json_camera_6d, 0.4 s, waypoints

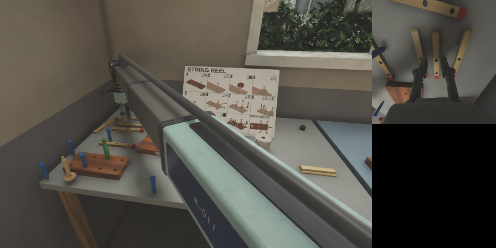R -280 -33 956, 1 87 49, 15 -49 86, 30. Base. Camera 494, 0 -87 -49
{"arm": {"position": [-0.280, -0.033, 0.956], "rotation": [-0.989, -0.067, 0.130, 0.146, -0.486, 0.862], "gripper": 0.030}, "base": [0.000, 0.000, 0.000]}

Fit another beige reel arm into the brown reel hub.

{"arm": {"position": [-0.288, -0.035, 0.964], "rotation": [-0.989, -0.070, 0.128, 0.146, -0.488, 0.860], "gripper": 0.030}, "base": [0.000, 0.000, 0.000]}
